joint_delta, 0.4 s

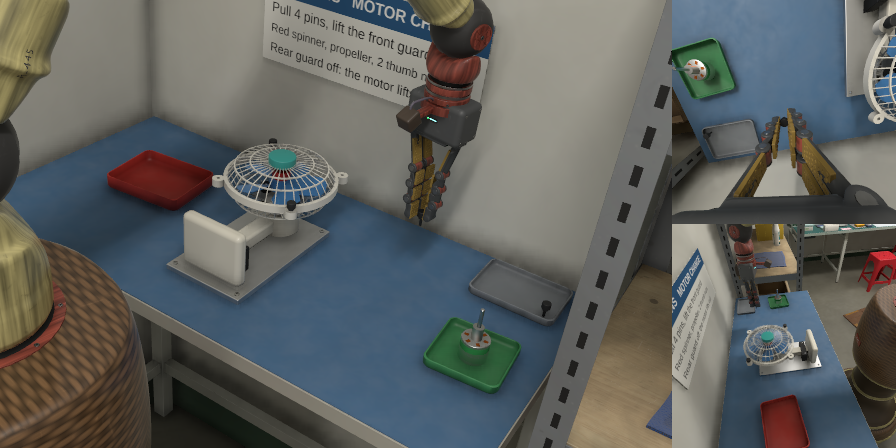R joints 10 29 26 79 2 47 -14, 664 -101 932, -1 3 -100, -5 100 3, 11. Torso joints 244. Base. Camera -216 -705 1565, 63 56 -54, 70 -71 9

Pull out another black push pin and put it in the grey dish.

R559622464376497538402489 B500500500
